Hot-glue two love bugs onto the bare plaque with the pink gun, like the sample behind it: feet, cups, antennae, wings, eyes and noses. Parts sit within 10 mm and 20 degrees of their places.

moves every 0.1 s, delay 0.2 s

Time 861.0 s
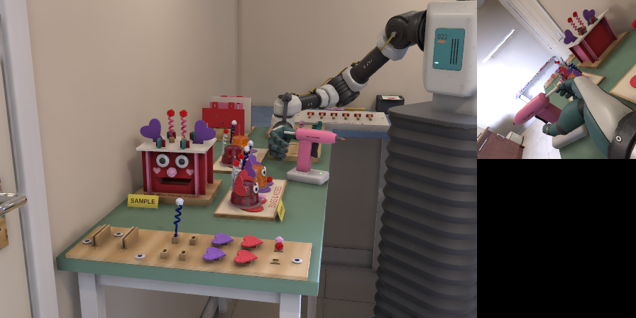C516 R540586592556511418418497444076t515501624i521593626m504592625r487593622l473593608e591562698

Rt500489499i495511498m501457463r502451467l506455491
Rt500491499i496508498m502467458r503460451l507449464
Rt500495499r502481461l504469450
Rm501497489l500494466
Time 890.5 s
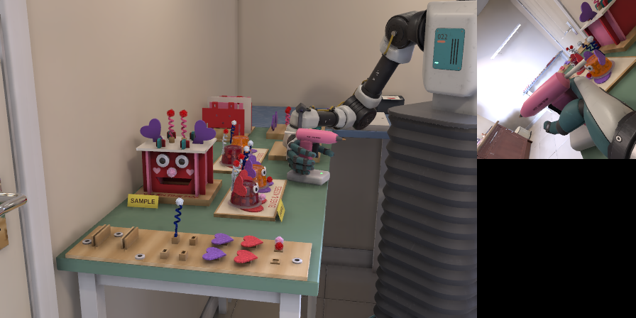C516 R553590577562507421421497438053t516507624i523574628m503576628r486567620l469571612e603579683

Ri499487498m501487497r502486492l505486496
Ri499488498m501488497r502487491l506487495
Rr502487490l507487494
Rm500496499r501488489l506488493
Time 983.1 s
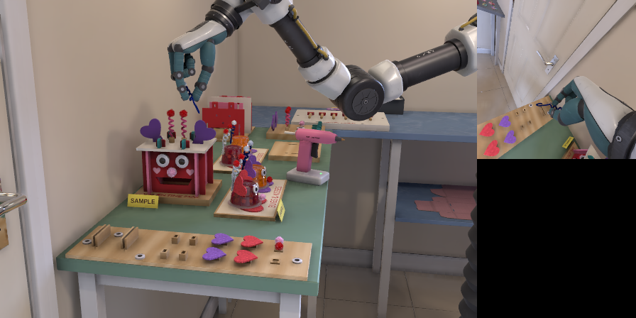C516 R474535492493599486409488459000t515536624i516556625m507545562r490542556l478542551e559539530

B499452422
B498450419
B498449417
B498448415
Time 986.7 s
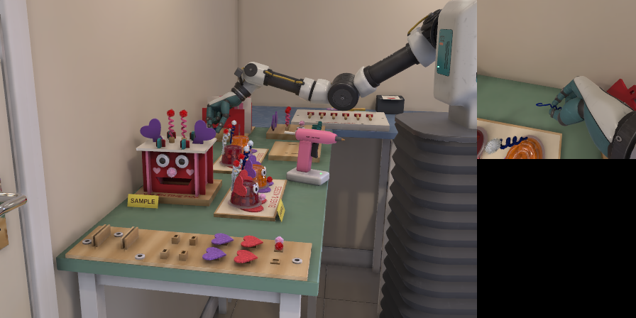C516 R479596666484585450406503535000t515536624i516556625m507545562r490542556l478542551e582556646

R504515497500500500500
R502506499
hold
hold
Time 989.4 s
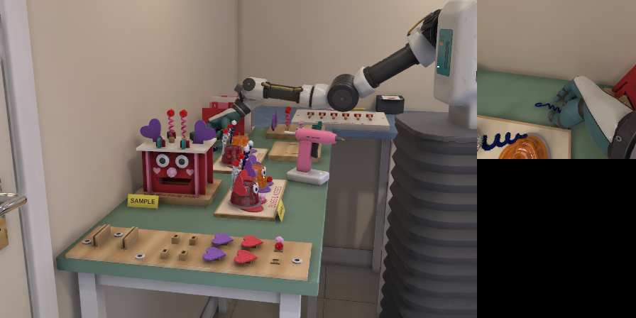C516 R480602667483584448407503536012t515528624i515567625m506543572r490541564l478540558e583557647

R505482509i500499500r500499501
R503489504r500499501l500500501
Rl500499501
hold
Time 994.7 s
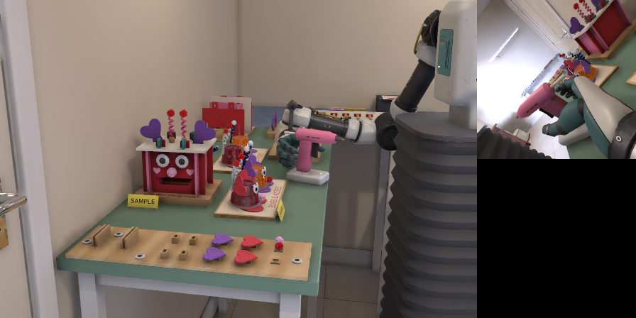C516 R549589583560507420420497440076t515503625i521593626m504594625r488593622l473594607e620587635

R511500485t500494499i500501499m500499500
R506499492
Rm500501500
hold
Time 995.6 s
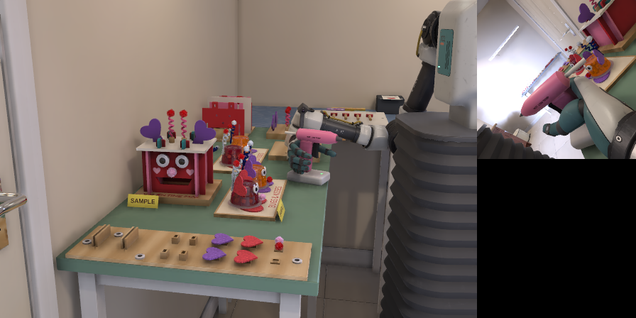C516 R554590577559507420420497440072t515502624i521589625m504589626r488590622l472593608e625589630

Ri501492501m500490501r500483496l501484500
Ri499490501m500488500r502484495l501484499
Ri499489500m501487499r502485493l503484498
Ri499488499m501487498r502485492l504485496
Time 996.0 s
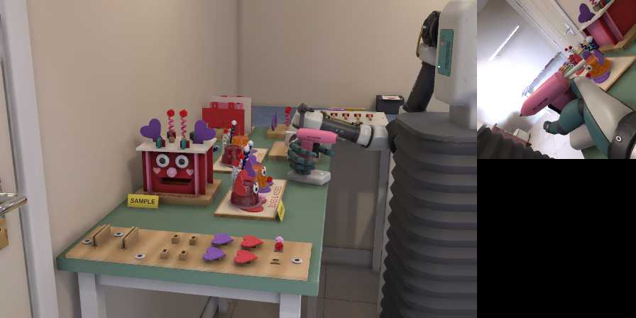C516 R554590577560507420420497440052t516507624i523573628m503574628r486563619l470567611e625589630

Ri499486497m501487497r502486491l506487495
Ri499490498r502487490l507488494
Rm500495499r501488490l507489493
Rr501489489l506489492
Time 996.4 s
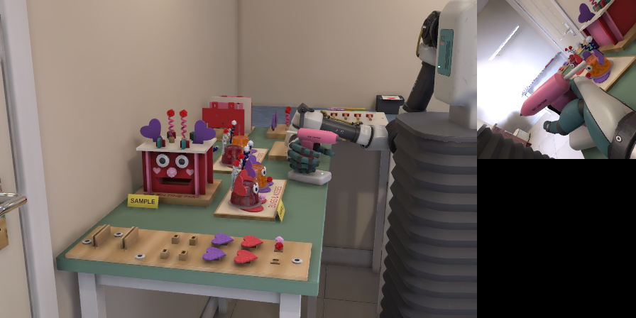C516 R554590577560507420420497440038t516507624i522560627m504559626r489546610l474550607e625589630

Rr501491488l504489491
Rt501513500i500494497m501488492r501493490l502496495
Rr501493487l504493492
Rt502518499i500494497m501490493r501494488l506492489
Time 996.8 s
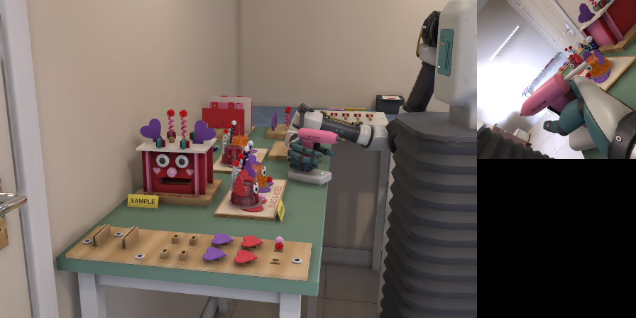C516 R554590577560507420420497440033t516507624i521555626m504554625r491531596l480536598e625589630

Rt501515500i499495497m500495494r501496490
Ri499496497m500497495r500499492
Rt499506501i500497497m500498495r500501494
Rt497497501i500497497m500498495r500501495
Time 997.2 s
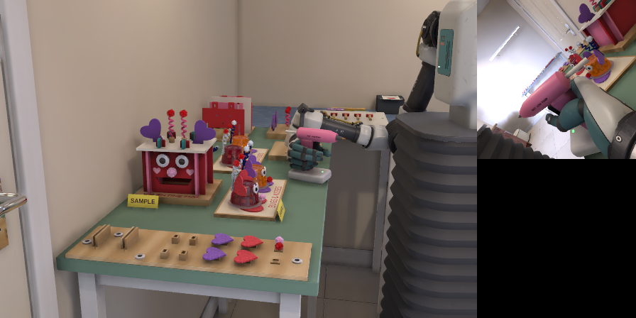C516 R554590577559507420420497440006t518523624i521547622m505541616r492524581l482528589e625589630

Rt496489501i500496497m500498495r500501495
hold
Rt499496498i500497496m500498494
Rt500496498
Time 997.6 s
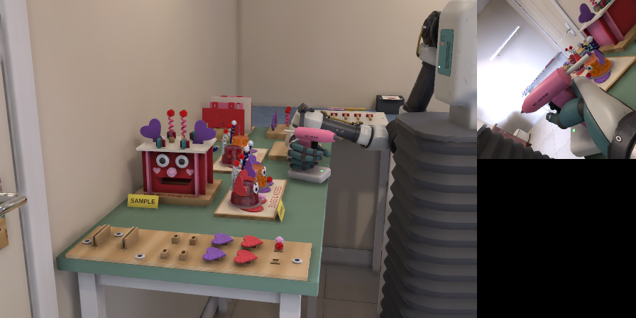C516 R554590577559507420420497440003t516522626i520542618m505538609r492525577l483527587e625589630

Rt500498498i499498497
Rt500502499i499497496
Rt501510500i499497496r499503497l500506502
Ri499498496r499502495l501502498
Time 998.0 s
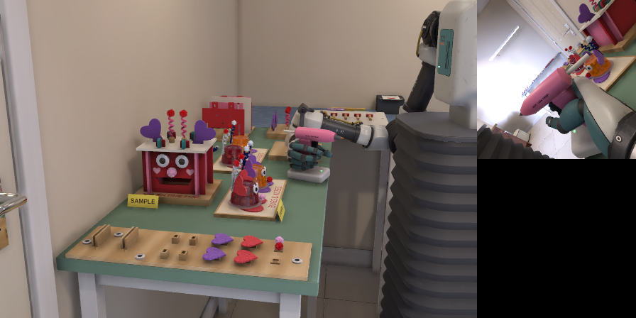C516 R554590577559507420420497440007t515516624i520538613m505536603r492525576l483526587e625589630

Ri500498496
Ri500498496
Rt500503501i501498496l502501499
Rt500504501i501499496
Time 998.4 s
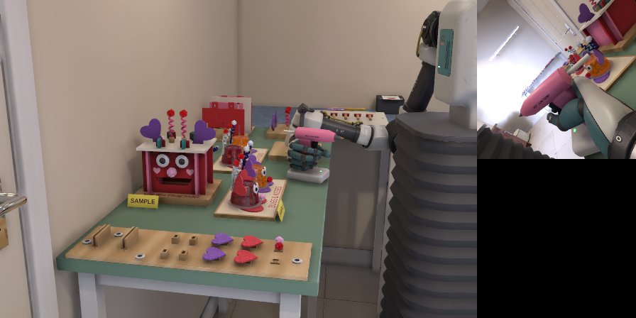C516 R554590577559507420420497440000t516525624i519535607m505536603r491527576l482528586e625589630

Rl502502500
Rt500503500
Rt499503499r500500495l501502499
Rt496504498
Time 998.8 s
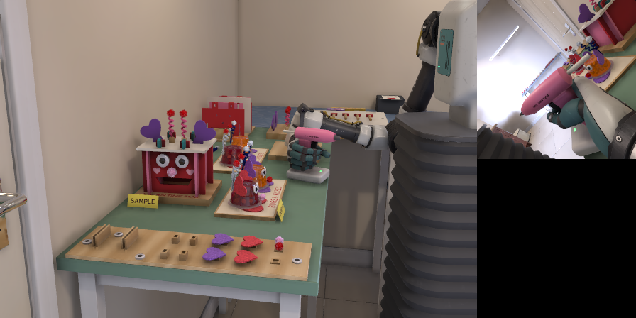C516 R554590577559507420420497440000t516526625i520534603m505536603r491527576l481529585e625589630

hold
hold
hold
hold
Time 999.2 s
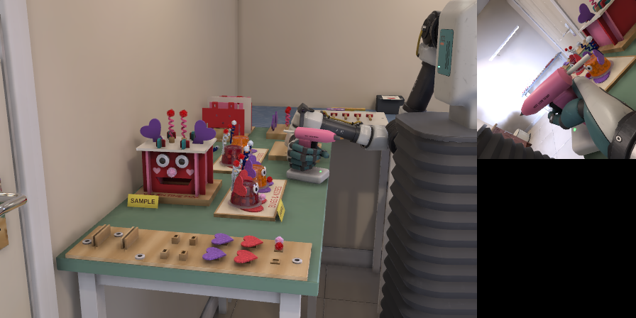C516 R554590577559507420420497440000t514528624i520534603m505536603r491527576l480531585e625589630

R501487499
R499474500501500500500
R494465506503501499500
R486463514507504498500t498502500
R477462525511507496500t497501500
R470458532514510495500t496501499
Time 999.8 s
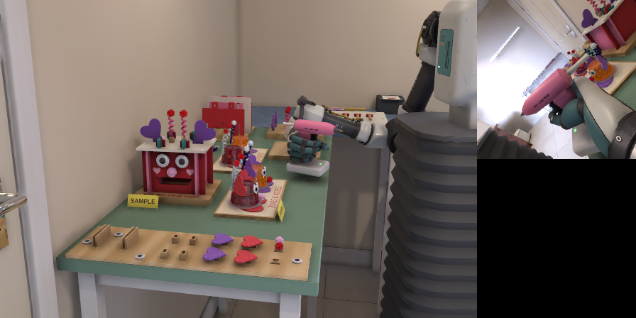C516 R553583578559507420420498440000t513528624i520534603m505536603r491527576l480531585e624589632

R465456538515512491500
R463457540516514488500
R461463542515515485500
R459469544515516482500
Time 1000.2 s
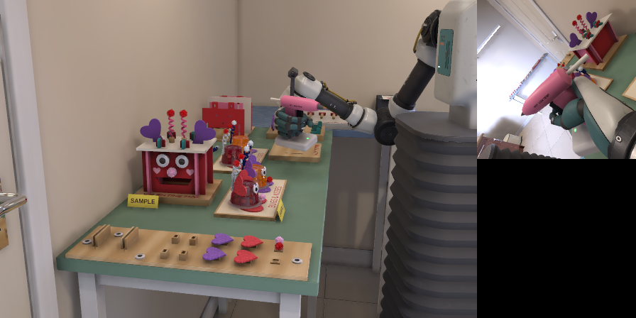C516 R542569589551517415414513451000t511527623i520534603m505536603r491527576l480531585e616582645

R458480547514517479500
R457487549515518478500
R457497551516518479500
R459503551518517481500
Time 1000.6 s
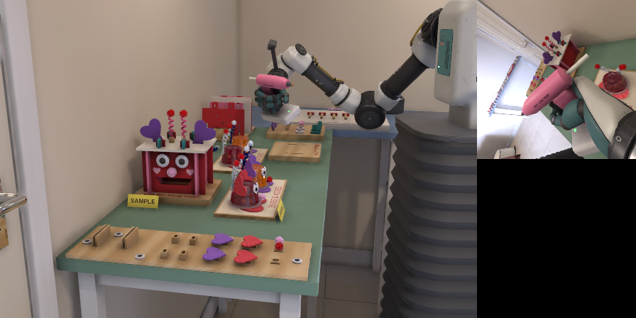C516 R526557606537524410412540474000t510528623i520534603m505536603r491527576l480531585e604571654

R461509550522516487500
R464511551526515494500
R466512551530512502500
R469511553533509507500
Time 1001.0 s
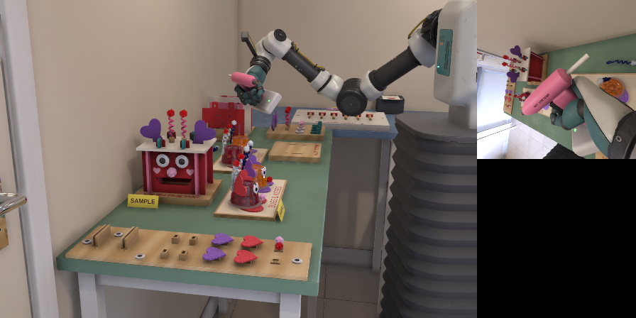C516 R509559626524536410423563505000t510528623i520534603m505536603r491527576l480531585e589560652

R472510554535507509500
R475511555536505508500
R479516555537504503500
R483522553536504498500
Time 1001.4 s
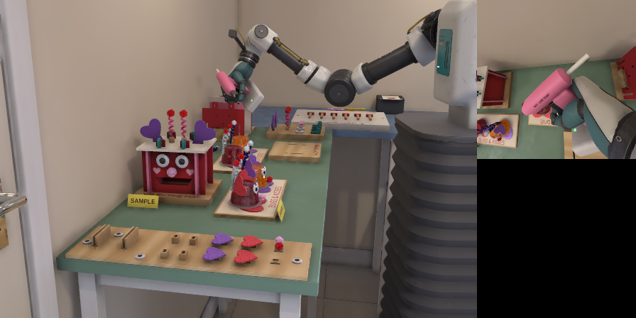C516 R495564647509569428422550539000t510528623i520534603m505536603r491527576l480531585e580553647

R489529544532503492500
R495532532527501489500
R501530519520500487500
R504524509515499488500
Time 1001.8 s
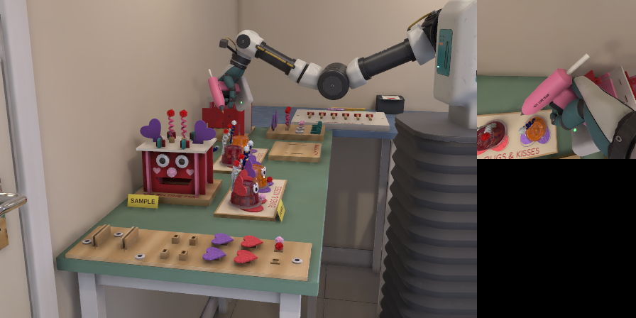C516 R488573669506593463425529560000t510528623i520534603m505536603r491527576l480531585e573547641

R506520503511499489500
R507518501510498490500
R505511500507498493500
R504504499
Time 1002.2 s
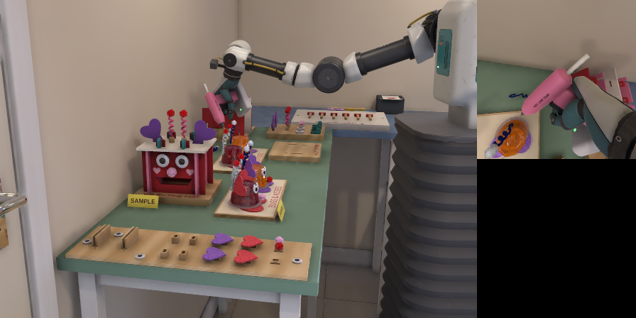C516 R488584676522596483430527566000t510528623i520534603m505536603r491527576l480531585e569542636

hold
hold
hold
hold
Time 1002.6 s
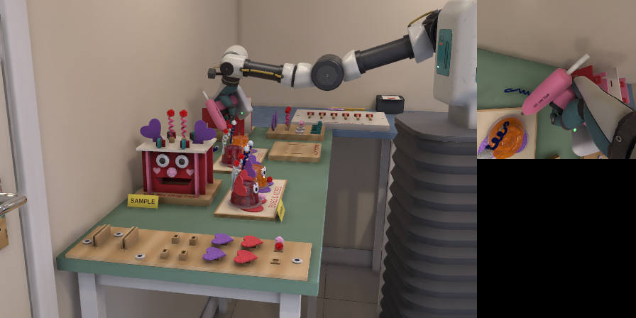C516 R490587677528596489430528566000t510528623i520534603m505536603r491527576l480531585e568540634

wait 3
Rt498501499i499498494m501498493
Rt497501499
Rt496501499i500498494
Ri500498494m500498495
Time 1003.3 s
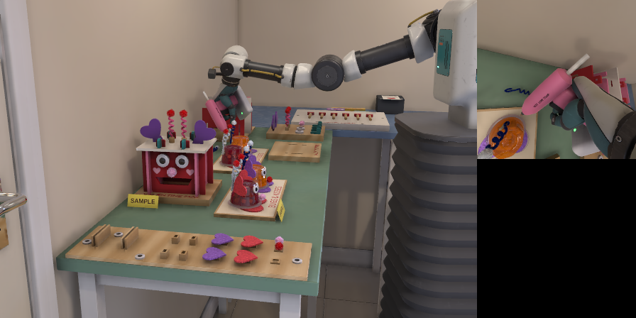C516 R490588676528596489430528566000t509528622i519532598m506535598r491527576l480531585e568540634

Ri500498493m499498493
Rt500501500i500497493m499497492
hold
hold
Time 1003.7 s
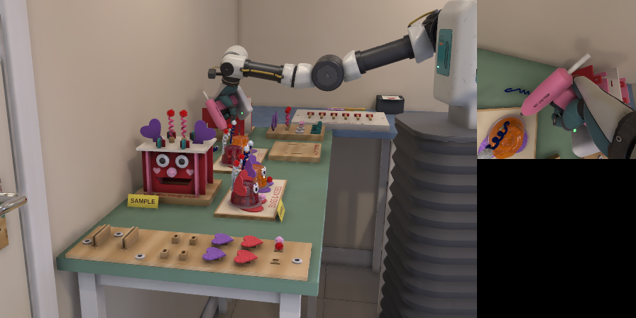C516 R490588676528596489430528566000t506528622i519532594m505535595r491527576l480531584e568540634

Rt499501500i500500504m501500503
Rt498501500i500501505m501500505
Rt497501499i499501505m501500505
Rm501500501
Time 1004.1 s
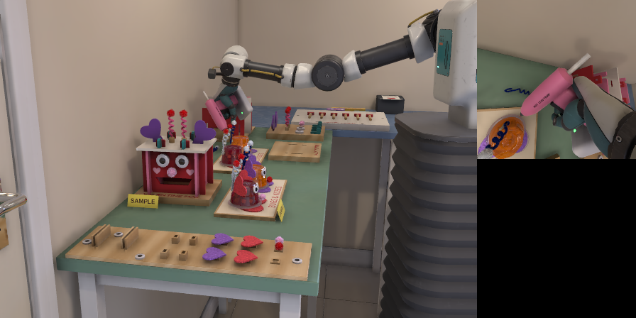C516 R490588676528596489430528566000t506528622i520531596m506535597r491527576l480530584e568540634

Ri499499497m501499497
R503498498i500498495m500499496
R507500499m499499496
R512502499501499501500t498501499i502499494m498499494
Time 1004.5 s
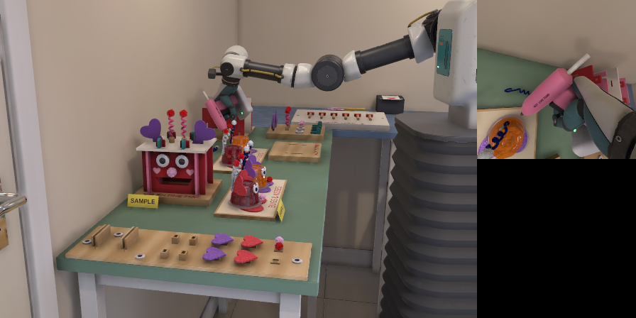C516 R490588676528596489430528566000t504528621i519532598m507535599r491527576l480531584e568540634

R513502500501499502500t497501499m498499494
R512502498t497501499i502499494m498499494
R509500498i501498496
R506499496i499497498m500498497
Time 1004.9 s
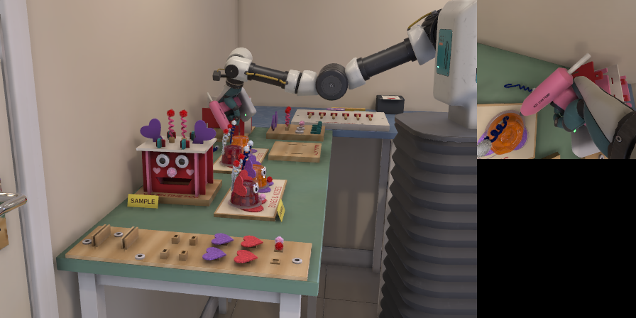C516 R493589677526596490429526566000t502528621i520532594m505535595r491527576l480530584e571547635

hold
hold
hold
Rt499501500i499500495m501497492
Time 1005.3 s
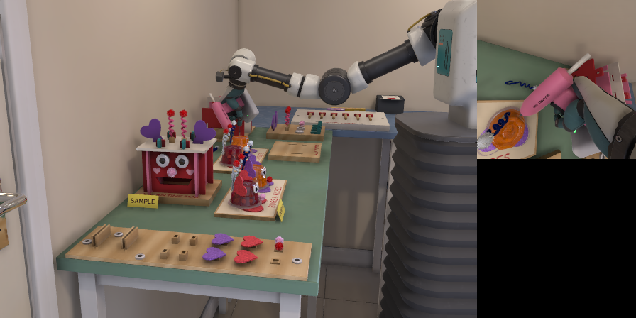C516 R495590676526596490429526566000t501528620i520530594m504535595r491527575l480530584e573551635

Rt498501499i499499494m501494488
Rt497501499
Rt497502499i500499497
Rm500496492
hold
